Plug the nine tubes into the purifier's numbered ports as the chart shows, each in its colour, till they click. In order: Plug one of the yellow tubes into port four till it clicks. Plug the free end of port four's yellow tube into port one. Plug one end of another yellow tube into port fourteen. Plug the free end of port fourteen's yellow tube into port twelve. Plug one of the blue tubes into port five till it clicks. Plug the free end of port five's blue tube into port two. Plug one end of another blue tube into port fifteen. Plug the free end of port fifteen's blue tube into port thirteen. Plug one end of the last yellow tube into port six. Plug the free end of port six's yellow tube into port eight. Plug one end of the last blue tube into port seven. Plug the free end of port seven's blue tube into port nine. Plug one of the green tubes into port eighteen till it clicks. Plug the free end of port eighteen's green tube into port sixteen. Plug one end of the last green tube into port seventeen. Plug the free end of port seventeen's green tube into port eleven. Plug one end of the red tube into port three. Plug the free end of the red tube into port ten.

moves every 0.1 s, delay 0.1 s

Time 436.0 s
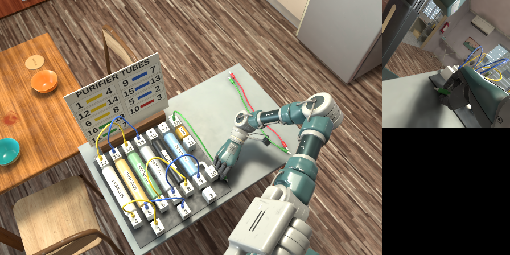C560 R530817382472588463460454421009t515530625i515564625m506544574r490541566l479539560e600728395

Rt500505500i500495500
Rt500505500i500495500
Rt500505500i501495500
Rt501504499i501495499
Rt501513495i502486495m500500498r500500498l500500498
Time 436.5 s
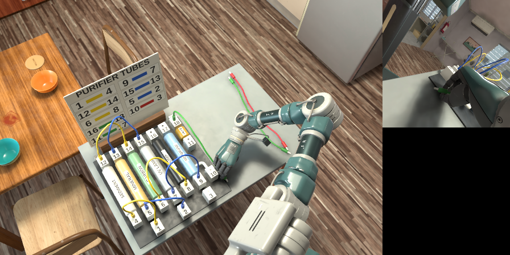C560 R530817382472588463460454421002t515535625i516560626m506544574r490541566l479539560e600728395

Rt502522491i504478490m500500497r500500497l500500497
Rt503525489i505476489m500500497l501500497
Rt503526489i504475488m500500497r500500497l501500497
Ri503476489m500500497r500500497
Rt502518493i503482493m500500497l500500498
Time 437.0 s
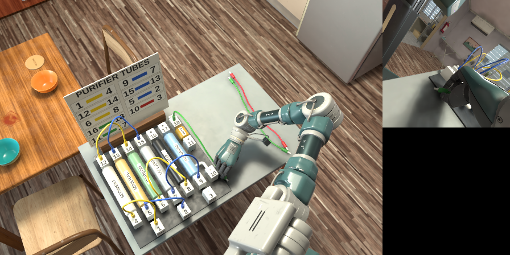C560 R530817382472588463460454421000t515536624i516558625m506544570r491540562l480539555e600728395

Rt502511496i502489496m500500497r499500497l500500498
R500498500m500500497l500500498
R502493502501500501500m500500497r500501497l500501498
R504486506502500503500m500500497l500501498
R506477512504500505500
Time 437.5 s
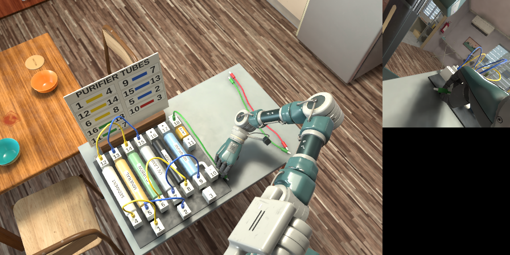C560 R531815383470588464460454421001t515536624i516558625m506544565r490541558l479540552e601726394

R504470519505501508500m500501498r499501498l500501499
R495463523507502511500e513486492
R484460523509502513500
R470462519510503514500m500500499r500502499l500501499
R461467515511504514500t503514496i502488496
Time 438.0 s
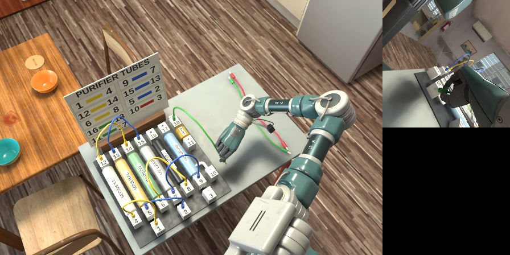C560 R525797394453585476466458416001t515536624i516558625m507545563r490542556l478541551e607719390

R452473512511505514500t502512496i501489496
R450478510510506513500t502514496i501488496
R448482509510506512500t502516495i502485495
R448485510510506511500t503518493i503482493
R447487512511506511500t503516495i503484494
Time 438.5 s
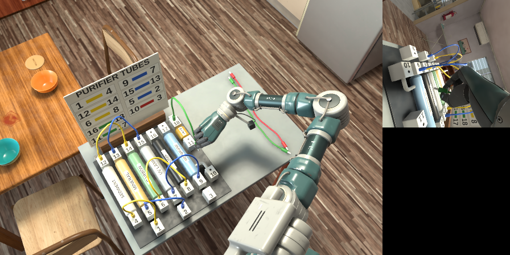C560 R499786401434575496466466412000t515536624i516559626m507545563r490543556l478542550e603723393

R447490515511507511500t502518494i503482493
R448493518511508511500t503520492i504479491
R450497521511508510500t503523491i504477490
R453504525511507509500t503525489i504475488
R456512528510507508500
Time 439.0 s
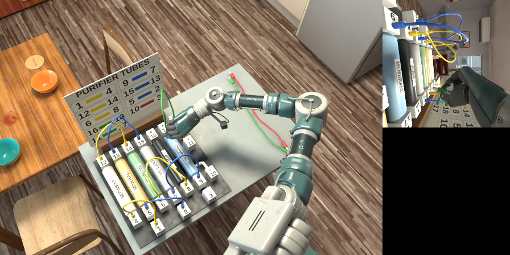C560 R473783412423562518461476411000t515537624i519558626m507545563r490543556l478542550e590734399

R463522528509506507500t504524490i502475488
R471530525507505505500
R481533517505503503500e474522502
R489528508
R495516502501501501500
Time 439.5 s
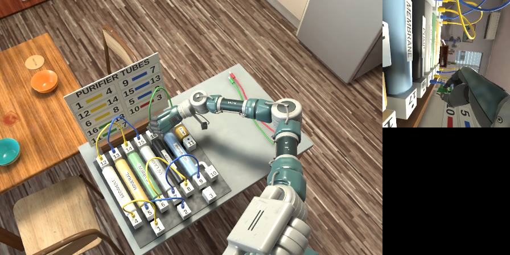C560 R459796424420553529456482412000t515537624i516558625m507545563r490543556l478542550e576745401

Rt502518493i503482493
Rt501511496i502488496
hold
hold
hold
hold
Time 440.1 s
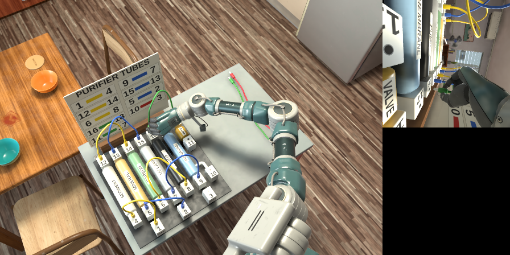C560 R458798424420553529456482412001t515536624i517558626m507545563r490543556l478542550e576746401

hold
R501503500502500499500
R502507500503500498500
R502508500503500498500
R501506499
R500505499
R500505498
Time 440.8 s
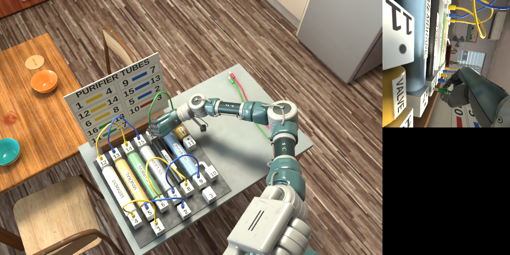C560 R459801425421554531455486412001t515536624i517558626m507545563r490543556l478542550e575747401

hold
Rt502513496i501486495
Rt503516495i502484494
Rt503518494i503481493
Rt504521492i504479491
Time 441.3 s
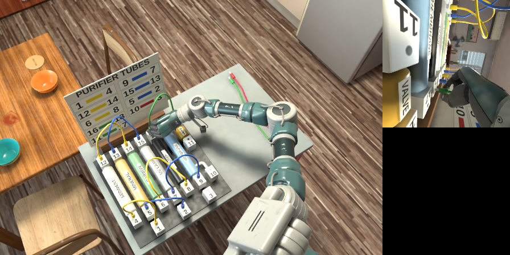C560 R459802425421553531455486412000t514537624i516558626m507545563r490543556l478542550e575747401

Rt504523491i504477490
Rt504524490i504474488
hold
hold
hold
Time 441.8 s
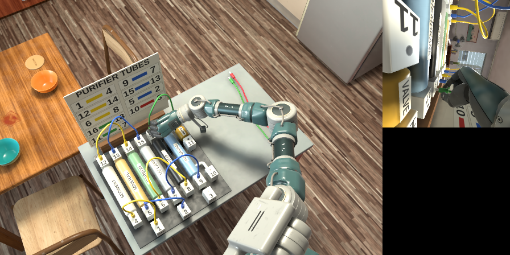C560 R459802425421554531455486412000t513538624i516559626m507545563r490543556l478542550e575747401

hold
hold
R501503500499500501500t505529487i506470485
R502506502498500501500t508540477i509460475l500500501
R502509502498500501500t508541476i509459474
R502511503498500500500i510458473
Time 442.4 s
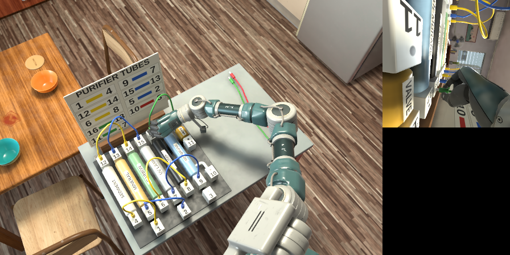C560 R459803425421553530456484412000t513539623i516559626m507545563r490543556l478542551e574749400

R502511503498500501500l501500500
R503512503498500500500
R503513503498500500500
R503514502498500500500t511531480i511452471
R503513501
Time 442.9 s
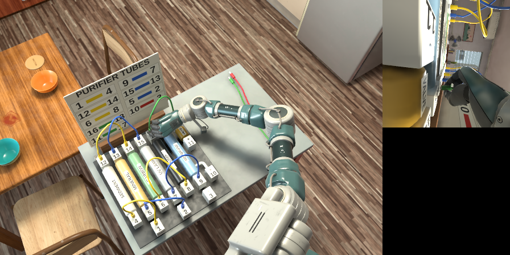C560 R459806426419552528456479413000t508549619i515566627m507545563r490543556l478542551e572752400

hold
hold
Rt513527483
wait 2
R500506494t507514493i505471490
R498502490t501500500i500499500
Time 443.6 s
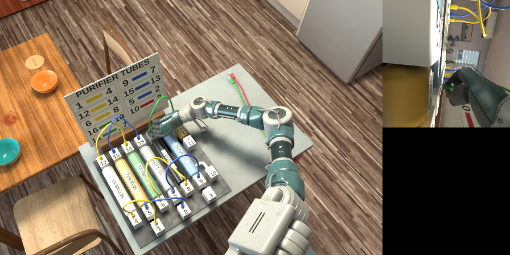C560 R459807427419552527456477413000t507550618i515566626m507545563r490543556l478542551e572752400

R498502490t501500500i500502500
R499501492t501501499
Rt503501499i500503500
R499497494t503501499i500504500
Rt507491502i500503500m500499504r500498503l500499503
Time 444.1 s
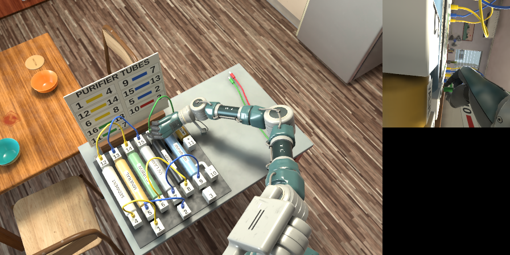C560 R459807425420553528456479413000t504543620i515569626m507545563r490543556l478542551e573751400

R499496497t510487503i500499499m500499506r500499503
R499492497t512485504i500496499m500500506r500498506l501498506
R499485499t509489503m500500503r500499503l500499503
R500482499t502496502i500497500m500500502l500500503
R501482499t499500500m500500502r500500502l500500502
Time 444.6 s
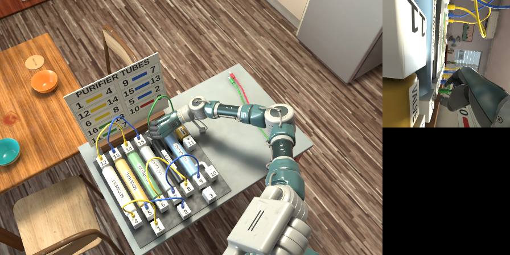C560 R458802424420553527456479413015t517526625i515567626m507544569r490541561l478540556e574749400

R501488498t498502500
R500495498m500500502r500500503
Rm500500502r500500503l501500501
Rt500503500i501496500m500500504r500499503l501499502
Rt500505500i501494500
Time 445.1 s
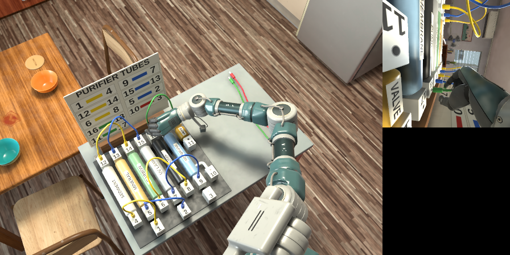C560 R458800424420553527456479413011t515528625i515566626m507544572r490541565l479539559e575748400

Rt500505500i501494500
Rt499505500i500494500
Rt499505500i500494500
Rt500505500i501494500
Rt500505500i501493500
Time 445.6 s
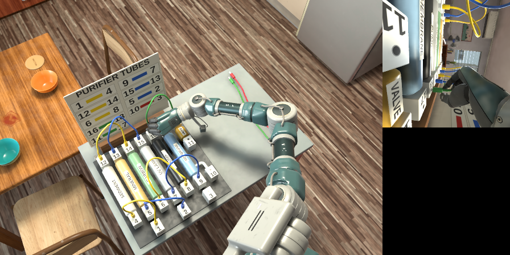C560 R459800424420553527456479413000t515536625i516557626m507544574r490540566l479539560e575748400

Rt500501500i501492499
Ri501492498
Rt501503499i501495499
Rt503521493i504481492m500500498r500500498l500501498
Rt505537483i507467482m500500497r500500497l500500497
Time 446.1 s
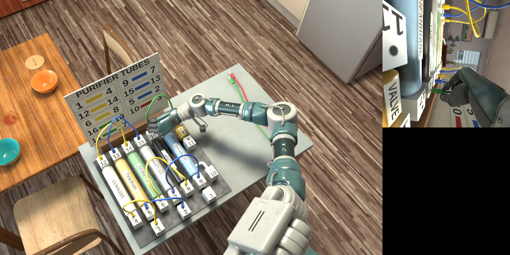C560 R458799424420553528456479413000t514536625i516552626m507544574r490540566l479539560e575748400

Rt507546473i510457470m500500497l501500497
Rt507541474m500500497r500500497l501500497
Rm500500497r500500497
Rm500500497l501500498
Rm500500497r500500497l500500498
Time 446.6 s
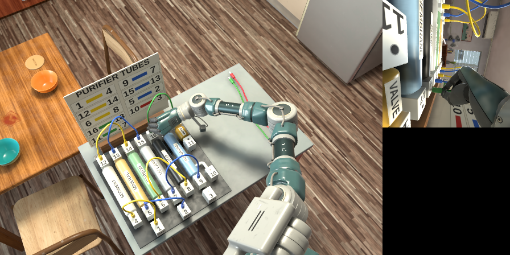C560 R458799425420553528456479413000t515542623i517552626m507544569r490540561l479539555e575748400

Rm500500497l500500498
R500502498m500500497r500501497l500500498
R500505498m500500497l500501498
R500508499500500499500m500500497r500501498
R500511499m500501498
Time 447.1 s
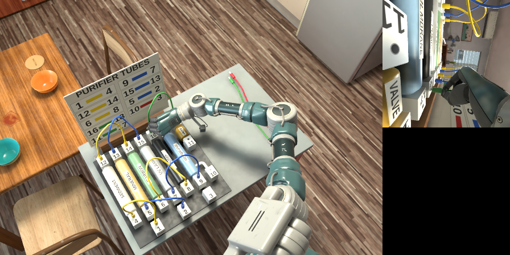C560 R458799425419552528456479413000t515542623i517552626m507544564r490541558l479540552e574748400

R500514498500500498500m500501498r499501499l500501499
R500516498r499501499
R500513499499500498500l500501499
Rr500501499l500501499
hold
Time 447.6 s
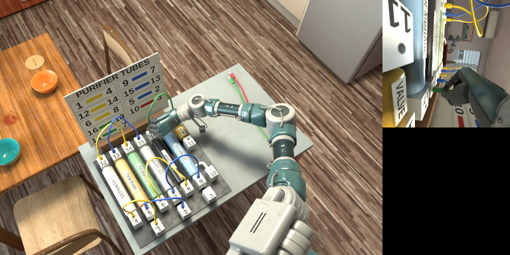C560 R458801425420553528456479413000t515543623i516552626m507545563r490543556l478542551e573749400

Rr500501499
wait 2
R500504499
R500497499
R500496499
R500496498
Rt505534481i508463477
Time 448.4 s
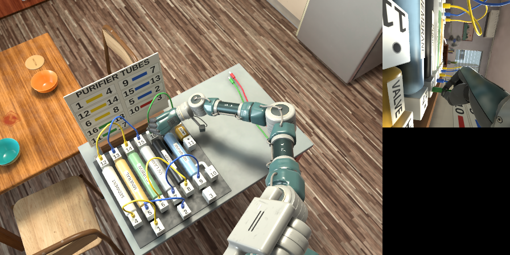C560 R458801425421555527456479413000t515542623i517552625m507545562r490543556l478542551e574748401

Rt504527487i506469484m500501499r500501499
Rt504529485i507468482m500500499
Rt505533482i508464478
Rt506538478i509461474m500500501
Rt507541474i510458470
hold
Rt506537479i509462475m500499501r500499501l500500501
R501498499t503518491i504481490m500499505
R501499498t500494499i499507499m500498508r500496506l501497505
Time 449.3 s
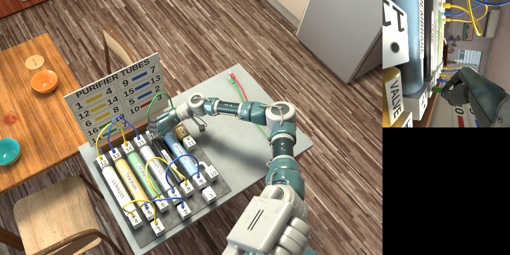C560 R458800425421554527456479413000t515541624i517551625m507545564r490543556l478542551e574748401

Rt500486501i498517501m500500506r500498509l501497508
Rt500483501i498520500m499500506r500499509
Ri499514500m499500502r500500506
R506497498502498498500t500497501i500502500m500500502
R515490496505495496500i500497501m500500502r500500501
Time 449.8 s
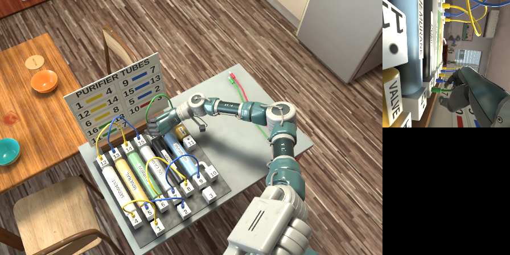C560 R459800425421555527456480412017t515525624i515569625m506544572r490540566l478539559e574747401

R524484496508492494500t500503500l500500501
R528484498510489492500i500498500
R526488501512487490500
R522491504512487489500r500500499
R520494506512487489500
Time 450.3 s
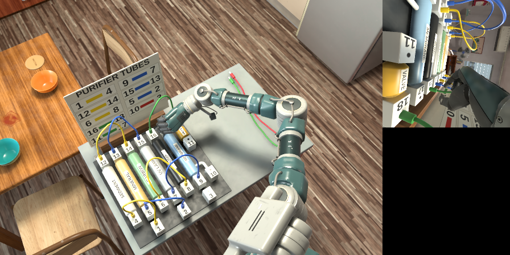C560 R471794425424561523472502404012t515528624i515566626m506544574r490540567l478539560e581738401

R519494507512487490500
R518496508512487490500
R517496509512487490500
R516497510512487490500
R516497511512487490500
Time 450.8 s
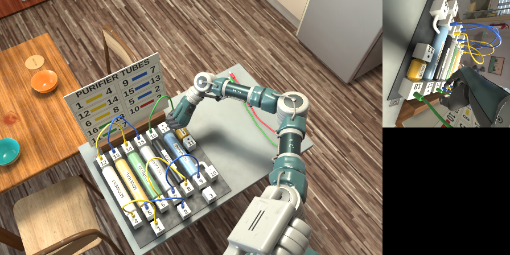C560 R480792430430569520497525403012t515528624i515566626m506544574r490540566l478539560e580735402

R515498511512487489500
R515499511512487489500
R515499512512487489500
R515499512512487489500
R515499513512487489500
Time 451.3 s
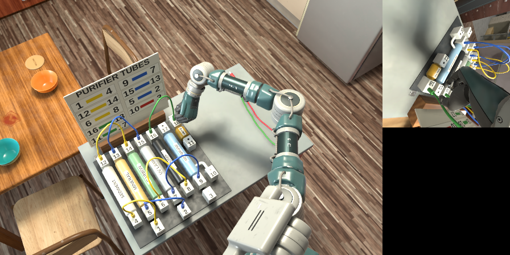C560 R488792436439577520525543413012t515528624i515566626m506544574r490540566l478539560e576734403

R515500513512486490500
R516500514512487490500
R516500514511487489500e491495502
R516500514511487489500
R515500515512486489500
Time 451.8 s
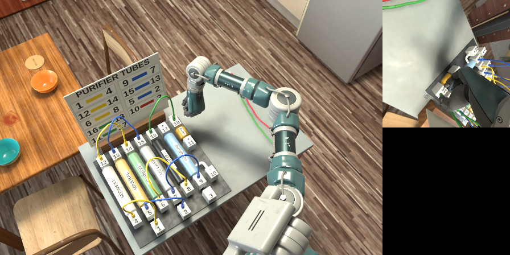C560 R496793444449583523552551432012t515528624i515566626m506544574r490540566l478539560e572732404

R516502515512487489500
R517501516512487489500
R518502516511487489500
R518501517511486490500
R519502517511486490500
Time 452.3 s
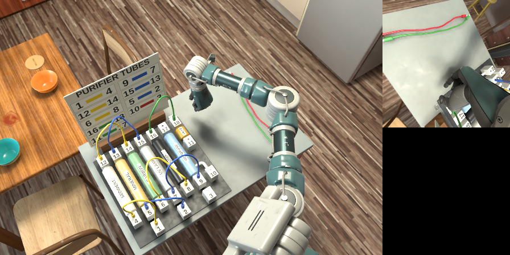C560 R505794453458586528575551457012t515528624i515566626m506544574r490540566l478539560e572731404

R520503518512487489500
R520503518512487489500
R521504519511486489500
R522504520511486490500
R523505520511486490500
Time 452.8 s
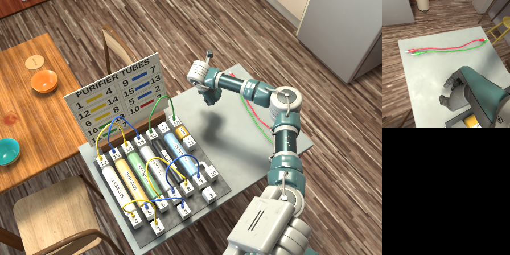C560 R515796464466587536590541487012t515528624i515566626m506544574r490540566l478539560e575731403

R524505520511486490500
R525506521511486489500
R527507523511486489500
R528508523510486490500
R531510524510485490500
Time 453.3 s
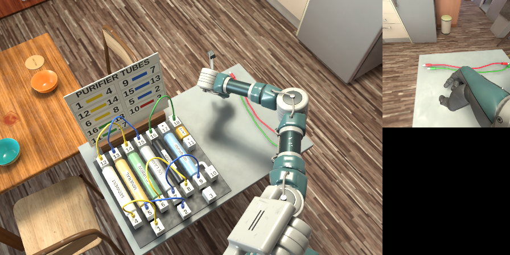C560 R528800476472585544596523516012t515528624i515566626m506544574r490540566l478539560e581732402

R533512525510485491500
R534515526510485491500
R534519527510485492500
R529521525508486493500
R520522520506489494500
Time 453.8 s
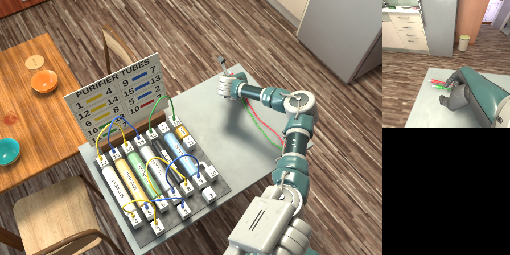C560 R545809490472582550590505543012t515528624i515566626m506544574r490540566l478539560e587733400

R510517512504493496500
R504509504
R502501500501499500500
hold
hold
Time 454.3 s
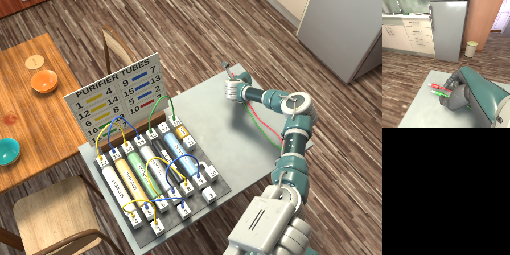C560 R547814494471581551587500549012t515528624i515566626m506544574r490540566l478539560e585735400

hold
R494505503501501501500
R489510506501502501500e477508505
R490512504
R496508501
